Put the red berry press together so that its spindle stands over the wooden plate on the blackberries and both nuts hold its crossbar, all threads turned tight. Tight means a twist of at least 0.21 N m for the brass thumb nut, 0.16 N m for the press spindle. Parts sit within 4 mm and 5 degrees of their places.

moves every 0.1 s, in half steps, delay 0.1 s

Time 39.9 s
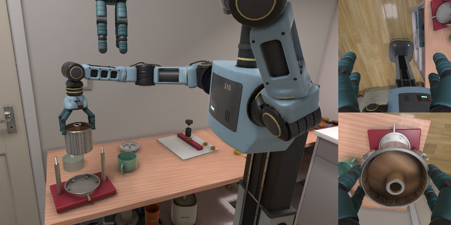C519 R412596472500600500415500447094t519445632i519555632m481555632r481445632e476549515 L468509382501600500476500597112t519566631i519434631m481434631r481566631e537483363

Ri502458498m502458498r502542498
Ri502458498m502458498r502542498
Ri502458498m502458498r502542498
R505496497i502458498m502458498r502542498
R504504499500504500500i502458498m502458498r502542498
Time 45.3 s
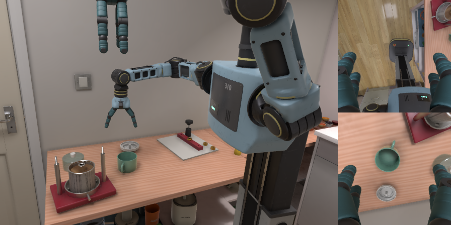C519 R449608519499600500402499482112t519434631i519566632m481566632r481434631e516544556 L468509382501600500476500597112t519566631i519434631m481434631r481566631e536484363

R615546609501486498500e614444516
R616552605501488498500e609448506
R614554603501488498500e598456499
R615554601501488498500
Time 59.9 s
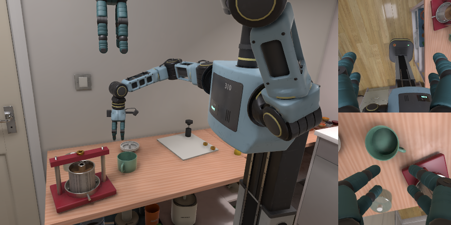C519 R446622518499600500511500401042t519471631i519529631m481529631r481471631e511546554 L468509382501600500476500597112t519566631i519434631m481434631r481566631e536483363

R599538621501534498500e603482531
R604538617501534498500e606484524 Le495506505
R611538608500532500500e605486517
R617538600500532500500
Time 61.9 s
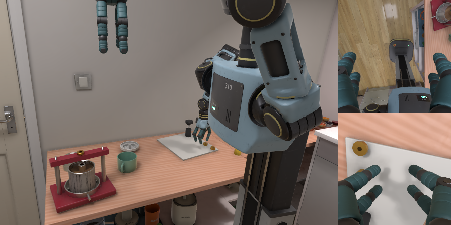C519 R557652579499600500427500432042t519471631i519529631m481529631r481471631e575528550 L468509382501600500476500597112t519566631i519434631m481434631r481566631e536484363

R579516520501516498500
R550510514501510498500
R527504506501506498500
hold
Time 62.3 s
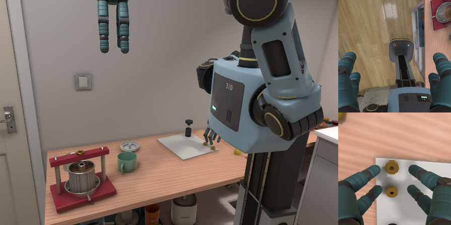C519 R573656583499600500420500440042t519471631i519529631m481529631r481471631e584535545 L469509382500600500476500597112t519566631i519434631m481434631r481566631e536484363

hold
hold
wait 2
Rt500504500i500495500m500495500r500505500
hold
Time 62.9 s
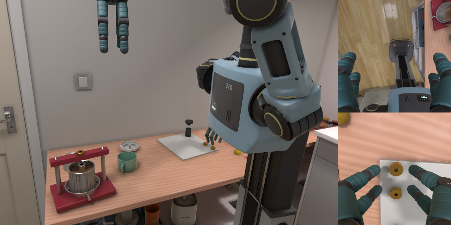C519 R574656583500600500419500441042t519471631i519529631m481529631r481471631e584535545 L468509382500600500476500597112t519566631i519434631m481434631r481566631e536484363

Rt500504500i500495500m500495500
Rt500501500i500498500m500499500r500501500
Rt500507498i500489497m500490497r500510497
Rt500502500i500499500m500498500r500502500
Rt500506498i500489497m500489497r500511497
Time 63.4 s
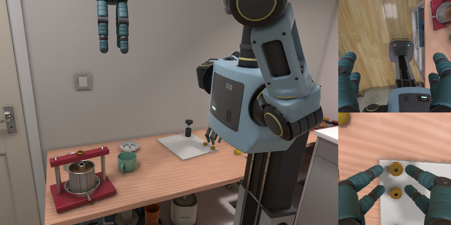C519 R574656583500600500419500441030t519476630i519523631m481523631r481477631e584535545 L468509382500600500476500597112t519566631i519434631m481434631r481566631e536484363

Rt500499501i500503501m500503501r500498501
Rr500497501
hold
R498500499
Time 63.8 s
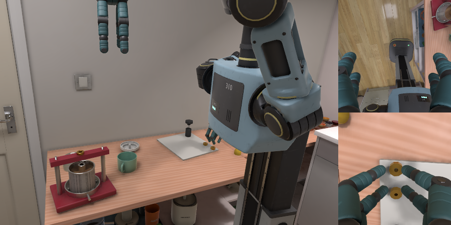C519 R574656583500600500419500441025t519479630i519519630m481520630r481480630e584535545 L468509382500600500476500597112t519566631i519434631m481434631r481566631e536484363

hold
hold
hold
R501500498
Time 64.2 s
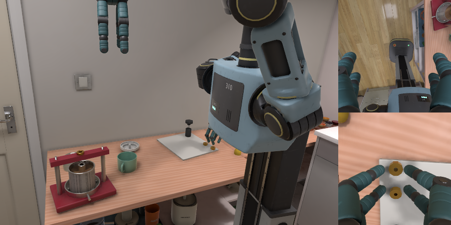C519 R574656583500600500419500441028t519478631i519522631m481523631r481478631e584535545 L468509382500600500476500597112t519566631i519434631m481434631r481566631e536484363

R501510498e502512499 L503510497e499510502
R501526498e502530499 L503526497e499528502
R501542498e502546499 L501544498e500546500
R501550498e500554500 L501552498e500552500
R501548498e500550500 L501550498e499552502
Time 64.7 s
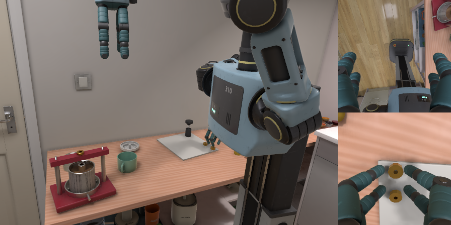C519 R574660583500600500419500441028t519478631i519522631m481523631r481478631e584539545 L468513382500600500476500597112t519566631i519434631m481434631r481566631e536487363

R502534499 L501536496e499538502
hold
R502504499
hold
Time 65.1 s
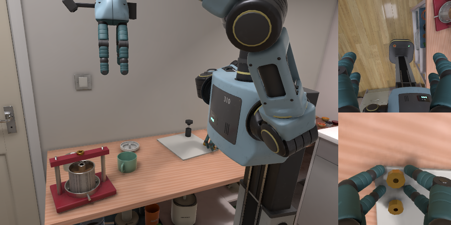C519 R574666583500600500419500441028t519478631i519522631m481523631r481478631e584545545 L468519382500600500476500597112t519566631i519434631m481434631r481566631e536494363

hold
R499500496t500511500i500489500m500489500r500511500 L502500499
R498500493
R498500493498500499500t500510500i500490500m500489500r500511500
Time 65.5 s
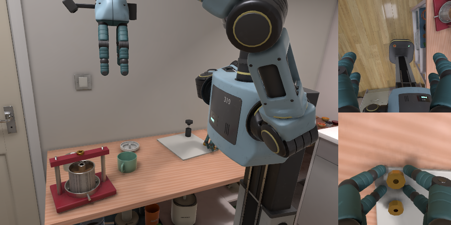C519 R574666583500600500419500441019t519483631i519518631m481519631r481482631e584546545 L468519382500600500476500597112t519566631i519434631m481434631r481566631e536494363

Rt500503499i500495499m500495499r500505499
Rt500506498i500490497m500491497r500509497
R501500498t500505498
Rt500505498i500492497r500508497
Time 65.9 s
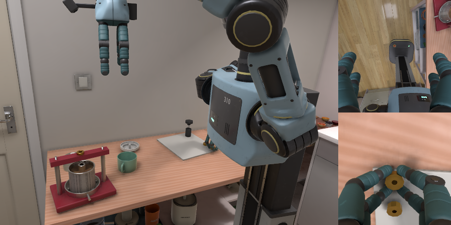C519 R574666582500600500419500441004t519490630i519510630m481510630r481489630e584545545 L468519382500600500476500597112t519566631i519434631m481434631r481566631e536494363

Ri500493497m500494498
Rt500504499i500492497m500494498r500508497
hold
Rr500509497
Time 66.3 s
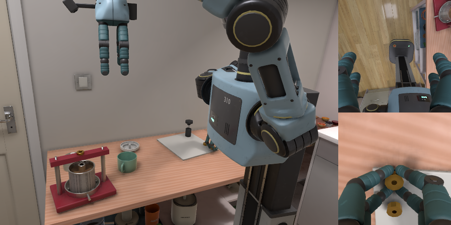C519 R574667582500600500419500441001t519492630i519509630m481508630r481490630e584546545 L468519382500600500476500597112t519566631i519434631m481434631r481566631e536494363

Rt499504498i500491496m500493497
Rt499505498r500509496
R502496499
R502488499500498500500
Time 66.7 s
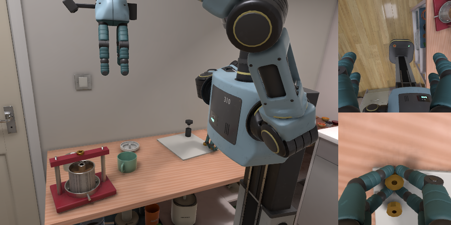C519 R574667582500600500419500441000t519492630i519509630m481508630r481490630e584546545 L468519382500600500476500597112t519566631i519434631m481434631r481566631e536494363

R501474498500494500500e496476499
R491448495500484500500e488448499
R476424491502472501500e475422499
R440412485501456502500e445404510
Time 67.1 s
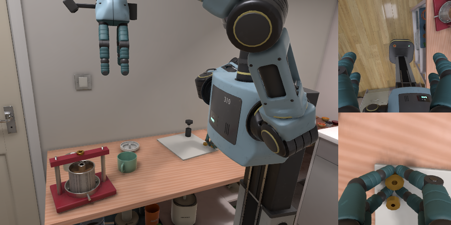C519 R573661582500600500422500437000t519493630i519509630m481508630r481491630e583542545 L469519382500600500476500597112t519566631i519434631m481434631r481566631e536494363

R405416475499444502500e421402515
R374430467498436501500e407416520
R356446459498434499500e408434516
R347454459499432502500e413450513
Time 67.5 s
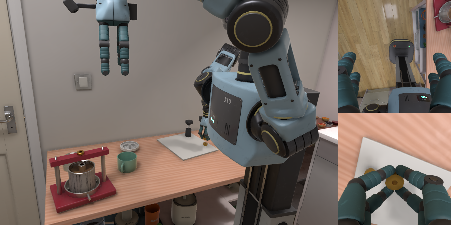C519 R557648579500600500445500416000t519493630i519509630m481508630r481491630e572526547 L468519382500600500476500597112t519566631i519434631m481434631r481566631e536494363

R346458457499432502500e425462508
R346456457499432502500e432472506
R346456457499432502500e443482505
R347456459499432502500e450492507
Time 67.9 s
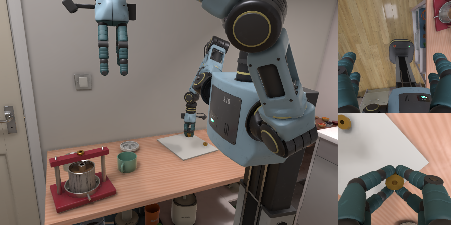C519 R531641572501600500481500402000t519493630i519509630m481508630r481491630e558518549 L468519382500600500476500597112t519566631i519434631m481434631r481566631e536494363

R347456459499432502500e461506512
R348456457499432502500e470520517
R349456453499432502500e469528520
R354456444499430504500e462534523
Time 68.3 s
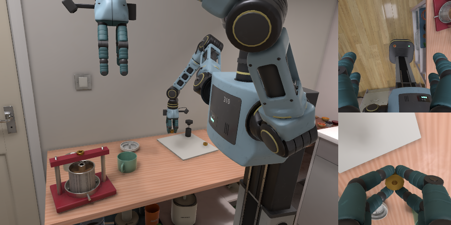C519 R506634565501600500521500402000t519493629i519509630m481508630r481491630e550517550 L468519382500600500476500597112t519566631i519434631m481434631r481566631e536494363

R359454433499430502500
R368456417499430502500
R377456405499430502500
R387458391499430504500
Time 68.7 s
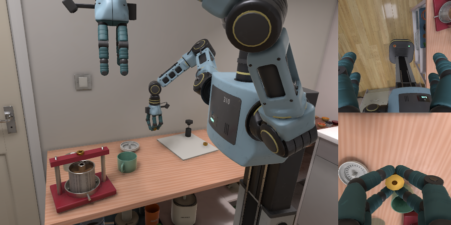C519 R482626554501600500558499419000t519493629i519509630m481508630r481491630e543523554 L468519382500600500476500597112t519566631i519434631m481434631r481566631e536494363

R399458380499430504500
R410460371499432502500
R418462363499434502500
R423464360499436502500
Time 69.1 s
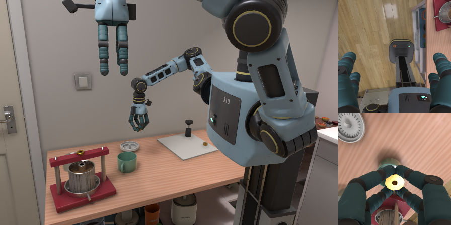C519 R464620534501600500586500448000t519493629i519509630m481508630r481491630e532533557 L468519382500600500476500597112t519566631i519434631m481434631r481566631e536494363

R426464358498436501500
R425464360498436501500
R426464358498436501500
R426466358499436502500e373628404
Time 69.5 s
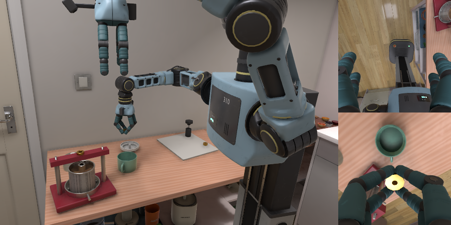C519 R451614511501600500599499484000t519493629i519508630m481508630r481491630e516556556 L468519382500600500476500597112t519566631i519434631m481434631r481566631e536494363

R428466359499438502500e377578392
R436468372501444502500t500503499i500492497r500508497e393528401
R447472392501452502500e413494417
R463478423501464502500e442484442
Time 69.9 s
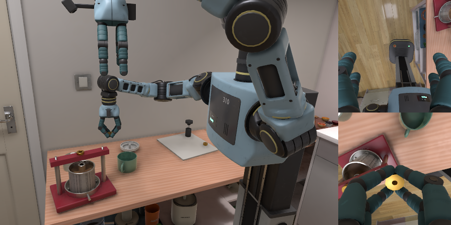C519 R439608489501600500598499518000t519493630i519508630m481508630r481491630e496573540 L468519382501600500476500597112t519566631i519434631m481434631r481566631e536494363

R477486450499476502500e463482462
R489492474i500493497m500495498r500507497
Rt499502499i500494497
Ri500494498m500496499r500506498
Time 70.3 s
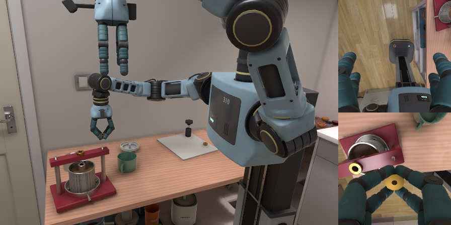C519 R434606480500600500595500531000t519493630i519508630m481508630r481490630e488570532 L468519382500600500476500597112t519566631i519434631m481434631r481566631e537494363

Ri500495498
hold
hold
Rt500502500m500496498r500506498
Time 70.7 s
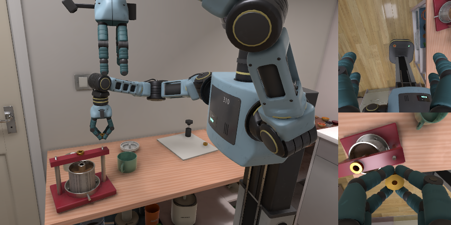C519 R434606480500600500595500531000t519492630i519509630m481509630r481490631e487570532 L468519382501600500476500597112t519566631i519434631m481434631r481566631e537494363

Ri500495498
R504498501r500505498
Rt500501499i500497499m500498499
Rt499500500m500499500r500504499
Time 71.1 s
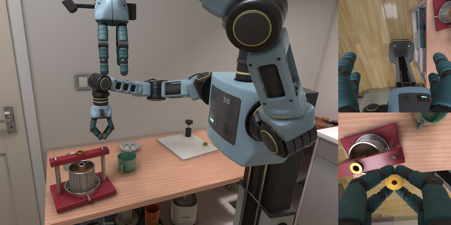C519 R434606480500600500595500531000t519492630i519509630m481508630r481490631e488570532 L468519382501600500476500597112t519566631i519434631m481434631r481566631e537494363

Ri500498500r500503499
Ri500499499m500499500r500502499
Rm500499500
Ri500499500
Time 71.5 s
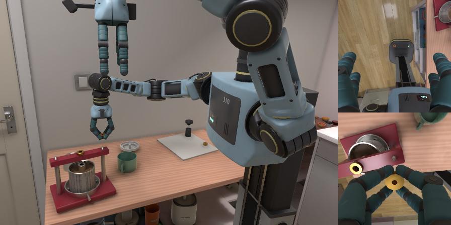C519 R434606481500600500595500531002t518492631i519510631m481509631r481489631e488570532 L468519382501600500476500597112t519566631i519434631m481434631r481566631e537494363

R501504502500494500500t500499500m500499500r500502500
R500512506500484500500m500500499r500501500
R496528513502472501500m500500499
R495546519502464501500
